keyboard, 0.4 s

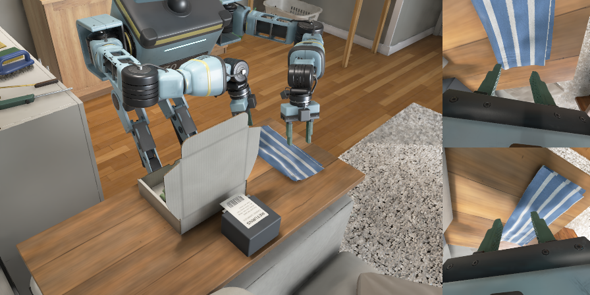R 108 759 1083, 26 96 -8, 23 2 97, 52. L 269 758 1016, 7 96 -27, 98 -2 20, 52. Base. Camera 866, 2 62 79, 100 -3 0

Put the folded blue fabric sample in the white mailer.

R> d28 r3 s21 q26 j1 L> a5 r4 w48 i2 e29
